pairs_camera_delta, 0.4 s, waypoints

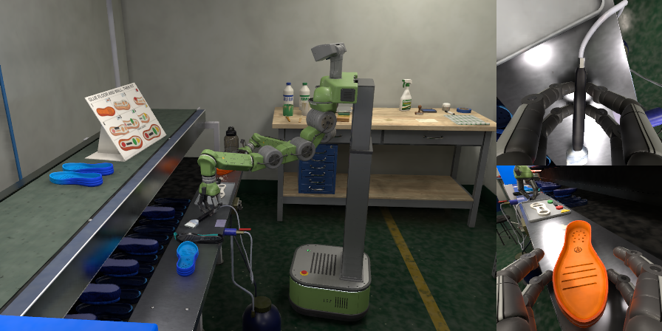R -84 -14 2580, -55 58 -60, -81 -19 56, 97, tips 18 -57 146, 18 56 146, -18 48 147, -18 -47 147. L -175 212 1983, 1 94 33, 86 16 -48, 9, tips 18 13 146, 18 -12 146, -18 -14 146, -18 14 146. Base. Camera 869, -1 -94 -33

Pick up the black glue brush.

R: position x=+0 y=+0 z=+0 grip=-1 thumb thumb_x=+0 thumb_y=+0 thumb_z=+0 index index_x=+0 index_y=-1 index_z=-1 middle middle_x=+0 middle_y=-2 middle_z=+0 ring ring_x=+0 ring_y=+2 ring_z=+0 | L: position x=+9 y=-54 z=+2 rotation rx=+0.8 ry=-4.9 rz=-1.6 grip=-9 thumb thumb_x=+0 thumb_y=-23 thumb_z=-12 index index_x=+0 index_y=+33 index_z=-20 middle middle_x=+0 middle_y=+32 middle_z=-19 ring ring_x=+0 ring_y=-33 ring_z=-19 | base forward=+0 left=+0 turn_left=+0.0
